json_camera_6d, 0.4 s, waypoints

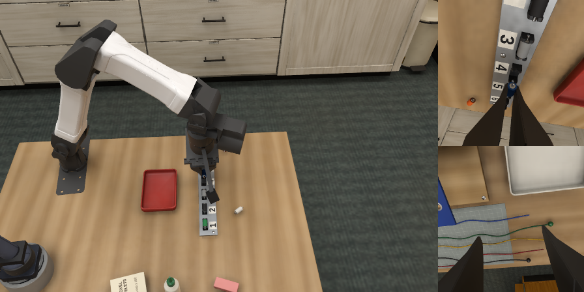R 26 371 599, 3 67 74, -13 -73 67, 75. L -37 66 990, -1 33 94, -100 6 -3, 10. Camera 822, -1 -66 -75
{"right": {"position": [0.026, 0.371, 0.599], "rotation": [-0.990, 0.121, -0.066, -0.134, -0.729, 0.671], "gripper": 0.075}, "left": {"position": [-0.037, 0.066, 0.990], "rotation": [0.062, 0.941, -0.331, -0.998, 0.056, -0.027], "gripper": 0.010}}

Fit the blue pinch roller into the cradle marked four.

{"right": {"position": [0.026, 0.371, 0.599], "rotation": [-0.990, 0.122, -0.066, -0.135, -0.729, 0.671], "gripper": 0.075}, "left": {"position": [-0.037, 0.068, 0.986], "rotation": [0.061, 0.958, -0.281, -0.998, 0.056, -0.027], "gripper": 0.000}}
